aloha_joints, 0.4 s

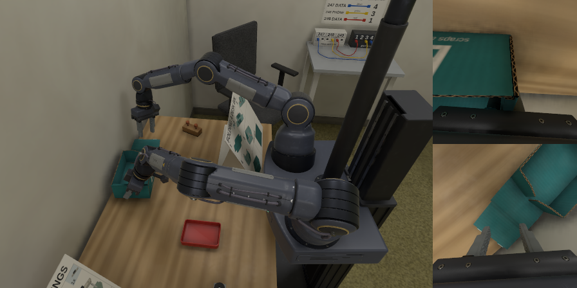R joints 13 67 -19 39 12 70 17, 653 -367 96, 6 21 -98, 66 73 20, 52. L joints -13 89 29 50 -94 51 71, 685 -75 30, 55 6 -84, 1 100 8, 11. Torso joints 579. Base. Camera 349 606 904, 0 -74 -67, -100 1 0
[-0.222, 1.560, 0.508, 0.878, -1.648, 0.883, 1.243, 0.10, 0.234, 1.167, -0.334, 0.674, 0.211, 1.217, 0.295, 0.47, 0.579, 0.000, 0.000, 0.000]

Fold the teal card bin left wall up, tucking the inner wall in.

[-0.241, 1.538, 0.473, 0.961, -1.676, 0.922, 1.346, 0.07, 0.246, 1.161, -0.368, 0.716, 0.197, 1.099, 0.022, 0.47, 0.580, 0.000, 0.000, 0.000]
